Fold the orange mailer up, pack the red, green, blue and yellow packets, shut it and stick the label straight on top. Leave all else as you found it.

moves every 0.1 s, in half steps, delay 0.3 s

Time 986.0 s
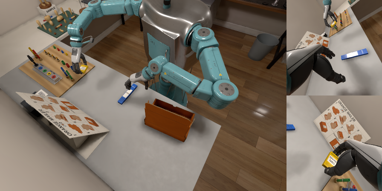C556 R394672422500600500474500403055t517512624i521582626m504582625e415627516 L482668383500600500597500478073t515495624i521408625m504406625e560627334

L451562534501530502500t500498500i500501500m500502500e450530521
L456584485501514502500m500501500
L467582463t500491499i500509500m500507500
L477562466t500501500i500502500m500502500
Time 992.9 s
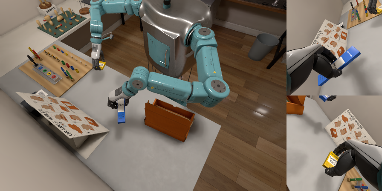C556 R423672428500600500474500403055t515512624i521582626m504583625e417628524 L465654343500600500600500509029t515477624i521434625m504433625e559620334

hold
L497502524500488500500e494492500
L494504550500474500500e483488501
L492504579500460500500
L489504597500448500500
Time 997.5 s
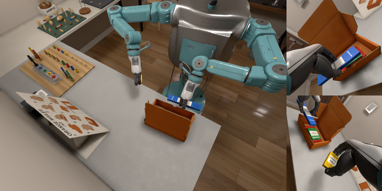C556 R484667394500600500500500400055t515512624i521582625m504583625e452623485 L542677353500600500544500590029t515477624i521433626m504433625e619620348

L476570481499500502500
L491566489e490534507
L494556492e492526506
L497542497e494520507
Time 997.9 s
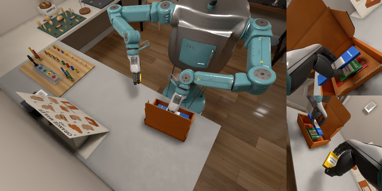C556 R483667395500600500500500400055t515512624i521582625m504583625e452623485 L529690346501600500545499589029t515477624i521433626m504433625e610628351

L500532500
L500522500
L500516500
R500500500 L500508500
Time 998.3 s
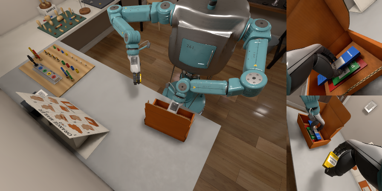C556 R483667395500600500500500400055t515512624i521582625m504583625e452622485 L528701344500600500545500589029t515477624i521433626m504433625e609633352

L500502500
hold
hold
hold
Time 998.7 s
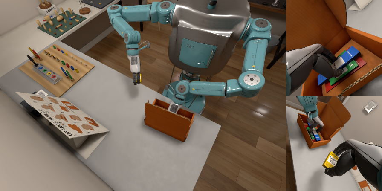C556 R484667395500600500500500400055t515512624i521582625m504583625e452622485 L528703344500600500545500589029t515477624i521433626m504433625e609634352

hold
R498500499
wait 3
Lt501494499i500503499m500502499
Lt499500500i500501500m500501500
Lt500501500i500499500m500499500
Lt500502500i500498500m500498500
Lt500502500i500497500m500497500
Lt500502500i500496500m500497500
Lt500508500i500488500m500491500
Lt500509500i500487500
Lt500509500i500488500
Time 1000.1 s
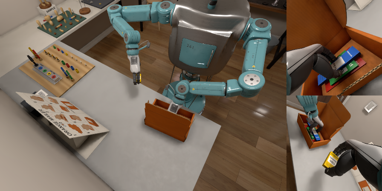C556 R483667395500600500500500400055t515512624i521582625m504583625e452622485 L528703344500600500545500589034t515480624i521431625m504430625e609634352

Lt500503500i500492499
Lt500498500
Lt500496500i500499500
Li500504501
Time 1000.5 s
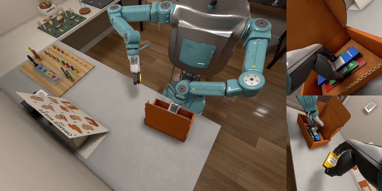C556 R483667395500600500500500400055t515512624i521582625m504583625e452622485 L528703344500600500545500589053t515489625i521418625m504423625e609634352

Li500506501m500498501
Lt500496500i500502500m501500500
Lt500493499i500503499m500503499
Lt500492499i500504499m500503499
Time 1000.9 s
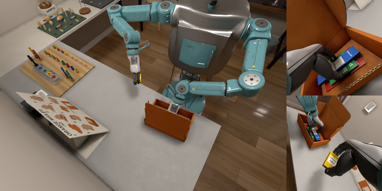C556 R483667395500600500500500400055t515512624i521582625m504583625e452622485 L528703344500600500545500589050t515486625i521418626m504422625e609634352

L500492500t501493499
L500472500t500505501i500501501m500498501
L501444502t500506501m500497501
L503452503
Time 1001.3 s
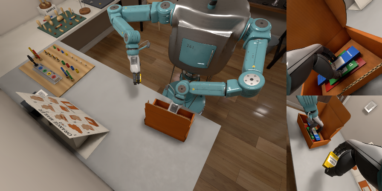C556 R483667395500600500500500400055t515512624i521582625m504583625e452623485 L528703344500600500545500589040t515479624i521423625m504425624e609634352

hold
hold
L503468505
R502500499500502500500 L511434512
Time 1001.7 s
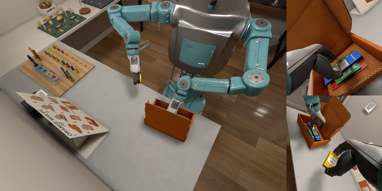C556 R483667395500600500500500400055t515512624i521582625m504583625e452622485 L528695345500600500545500589047t515484625i521422626m504422625e610630351

R518502489500506500500 L541420516
R538508476500512500500 L577430516e569454478
R572516454502522501500 L609446511500502500500e600460479
R601522438502532501500 L629460506501506498500e625472484
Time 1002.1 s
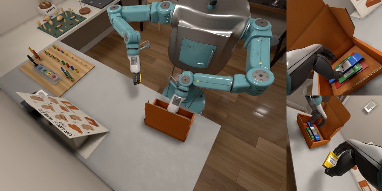C556 R485667394500600500498500400055t515512624i521582625m504583625e452623483 L532684347500600500545500589047t515484625i521422626m504422625e614625349

R617522428499536502500 L636470492502516499500e651478498
R617524426498536501500 L636474477502528499500e672480517
R614522423498536499500 L636474469501538498500e686484542
R605526418500532500500 L633476464501542498500e677490566
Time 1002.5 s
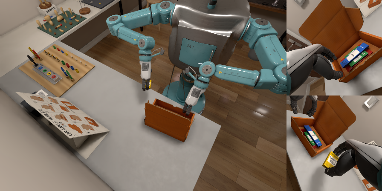C556 R504671382500600501477501403055t515512624i521582625m504583625e455630455 L557674348500600500550500587047t515484625i521422626m504422625e640618346

R580530403500522500500 L623478465500542500500e658494581
R553538390498510499500 L607480469500536500500
R526550395498504499500 L571486479500524500500
R509558411 L532492489501512498500
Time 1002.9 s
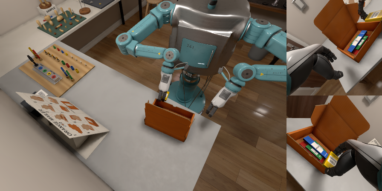C556 R525677364500600501456500410055t515512624i521582625m504583625e474636425 L585669341500600500573500568047t515484625i521422626m504422625e676615359

R500568444e531522488 L509498496
R494570471e515524500
R493558490 L500502500500500500500
R497542497
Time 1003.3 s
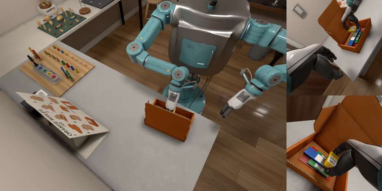C556 R529689345500600501454500411055t515512624i521581625m504583625e485640416 L595667338500600500580500559047t515484625i521422626m504422625e686616366

R498528499
R500518500
R500510500
R500504500
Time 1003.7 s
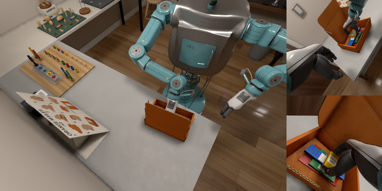C556 R528698344500600500454500411055t515512624i521581625m504583625e486645417 L595667338500600500580500559047t515484625i521422626m504422625e686616366

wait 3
Rt500508499i500495500m500497499
Rt500503500i500498500m500499500
Rt500499500i500501500m500501500
Rt500499500i500501500m500502500
Rt500498500i500502500m500502500
Rt500498500i500502500m500503500
Rt500494500i500506500m500505500
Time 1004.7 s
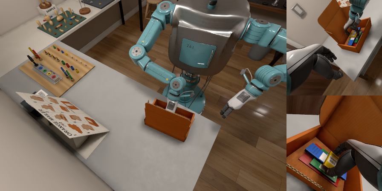C556 R528699344500600500455500411058t515510624i521583625m504584625e486645418 L595667338500600500580500559047t515484625i521422626m504422625e686616366

Rt500492500i500508500m500507500
Rt500494500i500506500
hold
hold
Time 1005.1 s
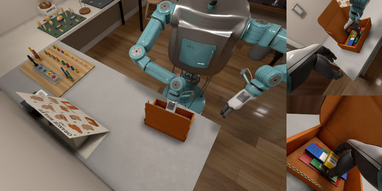C556 R528700344500600500455500411068t515505624i521589625m504589625e486646418 L595667338500600500580500559047t515484625i521422626m504422625e686616366

hold
R501478502
R500454506
R501422519e482462497
R498404535e472452504 L498498501498504499500
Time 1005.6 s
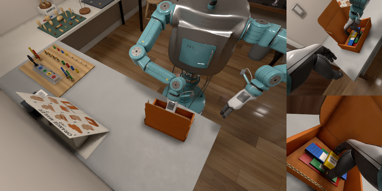C556 R528699344500600500455500411074t515502624i521591625m504592625e486645418 L595667338500600500580500559047t515484625i521422626m504422625e686616366

R479414565e450460527 L485498502488514499500
R455440591502498501500e431474553 L470496504478524498500
R441462595501494502500e426482568 L454494507468536497500
R444470586500488508500 L448494508461544497500
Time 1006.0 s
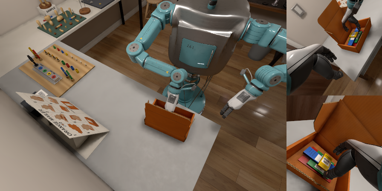C556 R528682350500600499455499411074t515502624i521591625m504592625e479637420 L594667338500600499582501558047t515484625i521422626m504422625e685616366

R463476556497474518500 L448494508459546498500
R478482525495460526500 L448496508459546497500
R488486505491452531500 L448496506459546497500
R490488499491448533500 L446496505461546497500
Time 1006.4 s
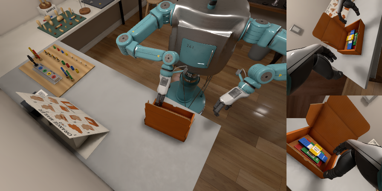C556 R516674368496600498461496408074t515502624i521591625m504592625e466633433 L585666338499597474594510532047t515484625i521422626m504422625e680616361

R492488500491448533500 L448496506461546499500
R490486499491450531500e478476533 L450496506459546498500
R490486499489450530500e477474537 L451496504459544497500
R489488501489448532500 L451496504461542497500e472492483
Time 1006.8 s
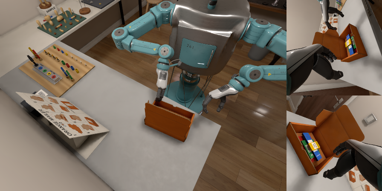C556 R513671369476596486498485401074t515502624i521591625m504592625e461629439 L573664339487585449599512495047t515484625i521422626m504422625e674617357

R487488500491448533500 L462498503471534498500
R487486500491450533500 L477498502482522499500
R487488500491450531500 L490500499490512499500
R487488500489448530500
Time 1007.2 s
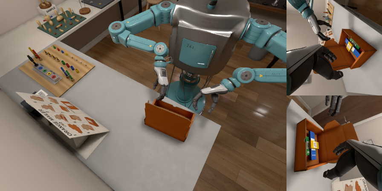C556 R510668368463587467538482409074t515502624i521591625m504592625e457624447 L562663339470568434592503461047t515484625i521422626m504422625e668616354

R485488500489448532500 L500500500
R485488500491450531500
R488490499493460525500
R492492500492472519500
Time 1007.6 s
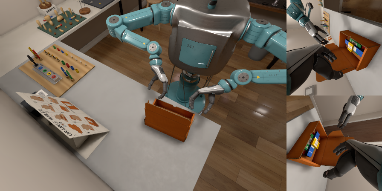C556 R507664367461574446572489432074t515502624i521591625m504592625e453621457 L559662339465564432589500454047t515484625i521422626m504422625e667616354

R496496499497484510500
hold
R500500500500500500500
hold
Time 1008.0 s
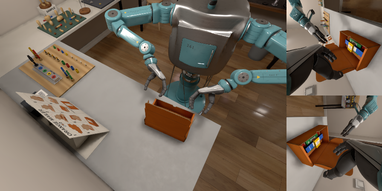C556 R505662367465564432589500454074t515502624i521591625m504592625e452617462 L559662339465564432589500454047t515484625i521422626m504422625e667616354

hold
hold
hold
R500502500
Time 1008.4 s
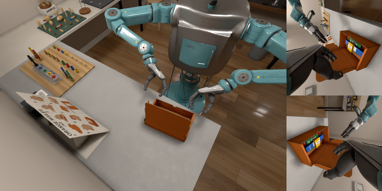C556 R505662367465564432589500455074t515502624i521591625m504592625e452617462 L560662339465564432589500454047t515484625i521422626m504422625e667616354

hold
hold
R502500501
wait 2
R495504480t500506500i500494500m500494500 L487504486t500498500i500501500m500501500
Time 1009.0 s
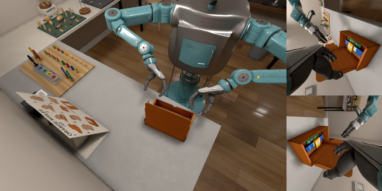C556 R505662367465564432589500454074t515502624i521591625m504592625e452617462 L560662339465564432589500454047t515484625i521422626m504422625e667616354

R489510459t500512500i500489500m500489500e507490469 L473508469t500493499i500505499m500502499
R483514443500498500500t500513500i500488500m500488500e509490461 L463514454t500497500i500503500m500502500
R481514436t500512500i500488500m500488500 L461516447500498500500t500496500i500503500
R479514444t500503500i500498500m500499500 L466514451t501491498i500506499m500504499
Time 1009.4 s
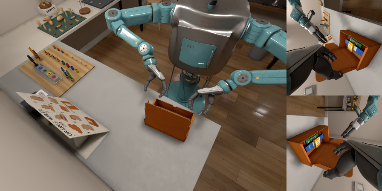C556 R504663363465564432589500454064t515507624i521586625m504587625e453616459 L557663336465564432589500455044t515482625i521423626m504422625e664616352

R480512455t501512498i500492499m500496499 L475512457t500499500i500501500m500501500
R483508466t500501500i500498500m500497500 L484508468t500503500i500499500m500501500
R488504476t500504500i500496500m500497500 L490504478
R493502488t501512498i500490498m500493499 L493502488
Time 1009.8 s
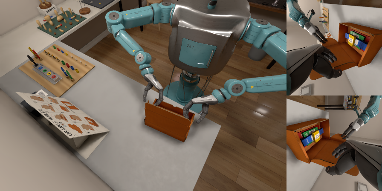C556 R500666351466564431589500455045t515518624i521577625m504579625e455616451 L550666325466565432590500455033t516475624i521429625m504426625e657616349

Rt500501500i500499500m500499500
Rt500497500i500503500
Rt499492501
Rt500500501i500498501m500498501 Lt500497500i500503500m500502500
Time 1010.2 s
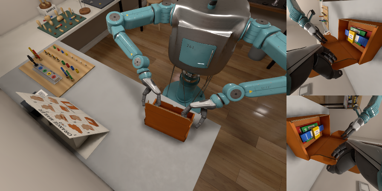C556 R498667347466564431589500455028t516527623i521568624m504572624e456615449 L548667322466564431589500455040t515481624i521426625m504425625e654615349

Rm500496500 Lt500495500i500505500m500505500
R502500501t500505500m500495500 Li500505500
Rt500505500i500494500m500495500 Lt500496500i500505500m500505500
Rt500505500i500493500m500495500 Lt500496500i500505500m500505500
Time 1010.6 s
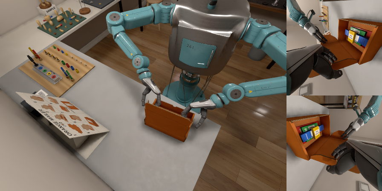C556 R498667348466564431589500455034t515522624i521571626m504572626e456615449 L548667322466564431589500455036t515479624i521428625m504427625e654615349

Ri500493499m500495500 Li500505500m500505500
Rt500504500i500493500m500495500 Lt500496500i500505500m500505500
Rt500504500i500494500m500495500 Lt500496500i500505500m500505500
Rt500504500i500495500m500495500 Lt500496500i500505500m500505500
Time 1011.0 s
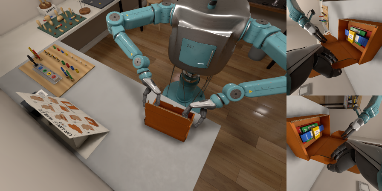C556 R499667348466564431589500455022t516528624i521564626m504566625e456615449 L548667322466564431589500455025t516474624i521435625m504433625e655615349

Rt500504500i500493500m500495500 Lt499496500i500505500m500505500
Rt499504500i500494500m500495500 Lt499496500i500505500m500505500
Rt499505500i500494500m500495500 Lt500496500i500505500m500505500
Rt499500500i500495499m500495500 Lt500496500i500506500m500505500
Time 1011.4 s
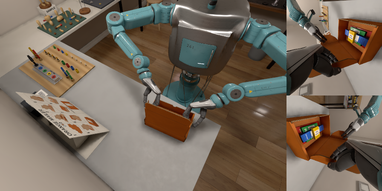C556 R499667348466564431589500455011t516532624i521557626m504560625e456615449 L548667322466564431589500455015t516470624i521440626m504439625e655615349

Rm500495500 Lt500496500i500506500m500505500
Rt500502499m500499499 Lt500496500m500505500
Rt501509498i500495499m500499499 Lt500495500m500504500
Rt502515496i499492497m500498498 Lt500498499i500503499m500501499
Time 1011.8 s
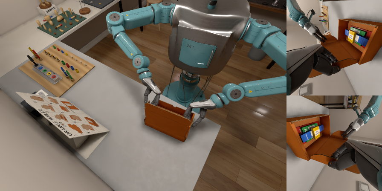C556 R499667348466564431589500455004t515534625i521551625m504554626e456615449 L548667322466564431589500455004t515465624i521447626m504445625e655615349

Rt502517494i499489495m500496498 Lt501492497i499507497m500502498
Rt501515495 Lt501486495i499510496m500504497
Ri499488495 Lt502484495i499510496
Ri498488495 Lt502485495m500505498
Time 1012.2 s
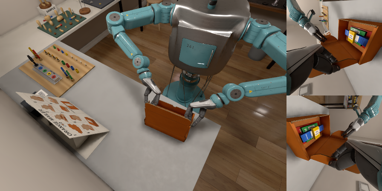C556 R499667348466564431589500455000t515537624i522550625m504552624e456615449 L548667322466564431589500455000t515463624i521450625m504447625e655615349

L499500502i499510496
R502500499 L498500501m501505498
hold
L498500501
R502500499
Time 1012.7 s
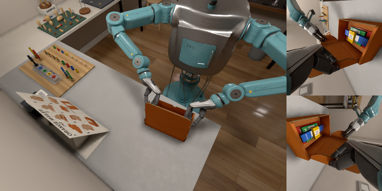C556 R499667348466564431589500455000t515537624i522550625m504552624e456615449 L548667323466564431589500455000t515462624i521450625m504448625e654615349

L498500501
R502500499
R502500499 L498500501
R502500499
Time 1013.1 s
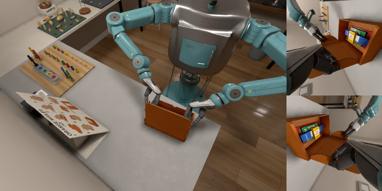C556 R499667347466564431589500455000t515537624i522550625m504552624e456616448 L548667323466564431590500455000t516462624i522450625m505448625e654615349

R502500499 L498500501
hold
R502500499 L498500501
R504502501499500502500 L499502504499500502500
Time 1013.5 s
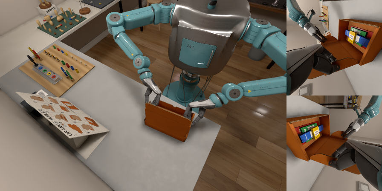C556 R499667347466564431589500455000t515537624i522550625m504552624e456616448 L547667323466564431590500455000t516462624i522450626m505448625e654616349

R507504506497500503500 L502504509497500503500
R513512520492500506500 L508514521491500504500
R518522532485500508500 L515522534483502508500
R520528539481500509500 L520528539480500511500
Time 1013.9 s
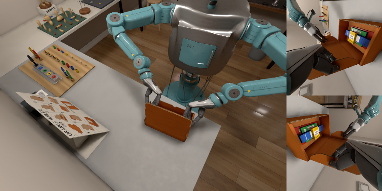C556 R500667347465564431589500455000t515537624i522550625m504551624e456617448 L547667323466564431590500455000t516462624i522449626m505449625e654617349

R520534539478500510500i498487495m500499500 L520534537478500510500t500485494i498512495m500502499
R519540537476500512500 L519540537478500512500
R517544534476500512500 L519544535476500512500
R516548532476500512500 L516548530476500512500
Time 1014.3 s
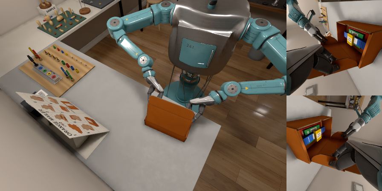C556 R504671354462553424589500455000t515537624i521550625m504551623e455630455 L550671330462553424589500455000t516462624i522449626m505449624e661631352

R515552527475500514500 L515552527476500512500e519570537
R512554524475500514500 L512556522476500512500e514568539
R509554519478498512500 L510554517478500512500e511566541
R506548514483498510500 L509548513481500509500e508556536
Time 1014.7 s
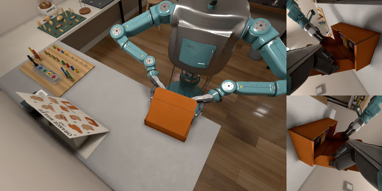C556 R507679360458535416589500455000t514537624i520550625m504551624e458646463 L554679337458535416589500455000t515462624i520449626m504449624e666646359

R505536510487500509500 L505536510486500506500e504540528
R505520506493500504500 L502522507493500504500e499520516
R503508503 Le498506506
Lt502486495
